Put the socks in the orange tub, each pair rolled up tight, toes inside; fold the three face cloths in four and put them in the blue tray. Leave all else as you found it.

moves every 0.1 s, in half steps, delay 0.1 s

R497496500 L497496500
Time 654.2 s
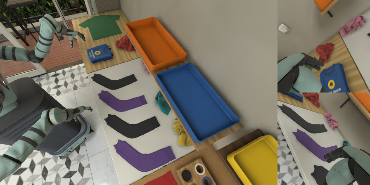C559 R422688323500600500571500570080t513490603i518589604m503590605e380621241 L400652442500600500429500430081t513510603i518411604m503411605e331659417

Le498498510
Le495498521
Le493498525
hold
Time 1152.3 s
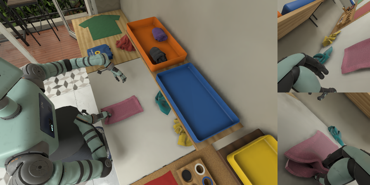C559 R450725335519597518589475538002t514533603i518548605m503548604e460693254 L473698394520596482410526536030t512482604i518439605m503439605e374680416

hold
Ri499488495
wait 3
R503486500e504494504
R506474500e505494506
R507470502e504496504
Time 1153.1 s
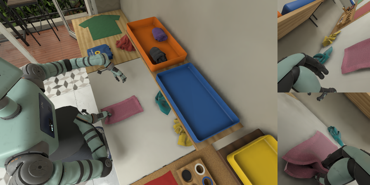C559 R451723335519597518589475538002t514533603i517548605m503548604e460692254 L473698394520596482410526536030t512482604i518439605m503439605e374680416

R507470502e504498504
R507468502e503496506
R507468502e503496506
R511466503499500501500e504496507
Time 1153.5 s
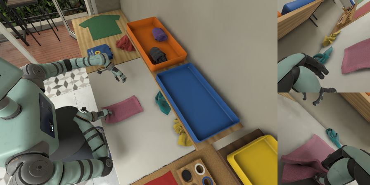C559 R452717336519597518589476538002t514533603i517548605m503548604e461692255 L473698395520596482410526536030t512482604i518439605m503439605e374680416

R515464505498500504500e505494509
R515462505497500506500e504494510
R515462505498500504500
R514464506498500504500
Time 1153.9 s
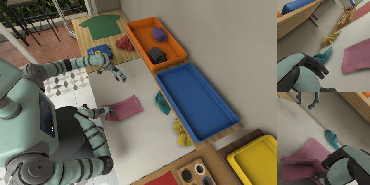C559 R456710337516598516590479539002t514533603i517548605m503548604e462691257 L473698395520596482410526536030t512482604i518439605m503439605e374680416

R514466506498500504500
R508478503
R501490499
hold
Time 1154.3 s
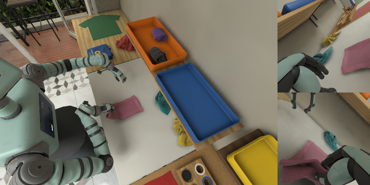C559 R458705339513598515590482539002t514533603i517548605m503548604e462691259 L473698395520596482410526536030t512482604i518439605m503439605e374680416

hold
hold
hold
hold
R510488502497500506500
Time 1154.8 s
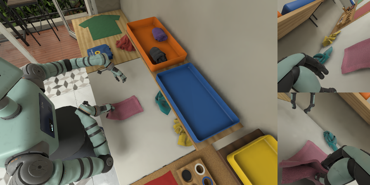C559 R458705339513598515590482539002t514533603i517548605m503548604e462691259 L473698394520596482410526536030t512482604i518439605m503439605e374680416

R521480508497500511500e511488512
R524476511495500513500e513484515
R525476510495500510500t502518492e512486516
R525476510495500510500e511486515
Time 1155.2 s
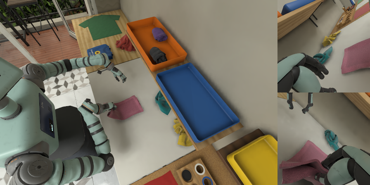C559 R461702340507599512591489539002t514533603i517548605m503547604e463689261 L473698394520596482410526536030t512482604i518439605m503439605e374680416

R525478510497502511500e511486515 L497496497
R526482511497500511500i500488495
R529490511495500513500
R532494511495500513500
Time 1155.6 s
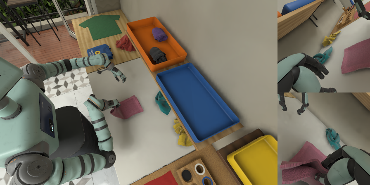C559 R467698343498600509592498540002t514533603i517548604m503547604e465686264 L473698394520596482410526536030t512482604i518439605m503439605e374680416

R531496513495500513500
R531494513495500513500
R531494513494500511500
R532500511495500510500
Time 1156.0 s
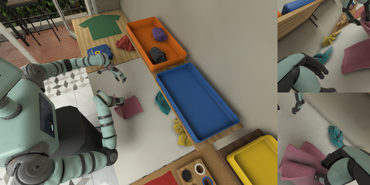C559 R474697346488599504591509539001t514533603i519547604m503547604e468682267 L473698394520596482410526536030t512482604i518439605m503439605e374680416

R531506513497500511500
R532506511495500513500
R532508511495500513500
R531508513497500511500
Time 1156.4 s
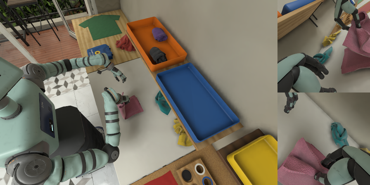C559 R481699349479598500590519539001t514533603i519547604m503547603e470678270 L473698394520596482410526536030t512482604i518439605m503439605e374680416

R531510513497500511500
R529514511495500513500
R525518510495500513500e511476515
R525520510495500510500e516470512
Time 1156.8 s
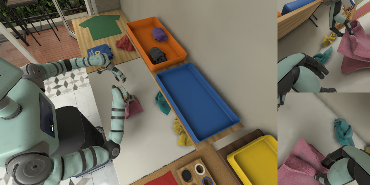C559 R488702352470595496588529538001t514533603i519547604m503547603e471675273 L473698394520596482410526536030t512482604i518439605m503439605e374680416

R528520510495502510500e509474519
R527520508495502513500
R524518508497500511500
R513512505498500507500
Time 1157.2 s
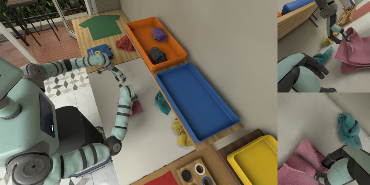C559 R493707355461592492585539536001t514533603i519547604m503547603e473670277 L473698394520596482410526536030t512482604i518439605m503439605e374680416

R503502500
hold
hold
hold
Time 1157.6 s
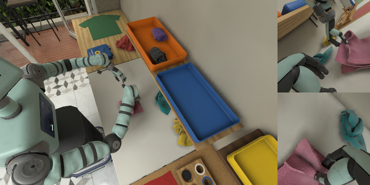C559 R495709356458590491583542535001t514533603i519547604m503546603e473669279 L473698395520596482410526536030t512482604i518439605m503439605e374680416

hold
hold
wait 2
R506508500498498504500
R511520503497498508500
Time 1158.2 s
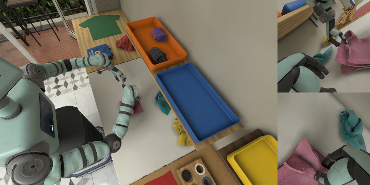C559 R495709356458590491583542536001t514533603i519547604m503546603e473669279 L473698394520596482410526536030t512482604i518439605m503439605e374680416

R511524506495500510500
R511526506495500510500
R511524503497500508500
R507520502498500504500
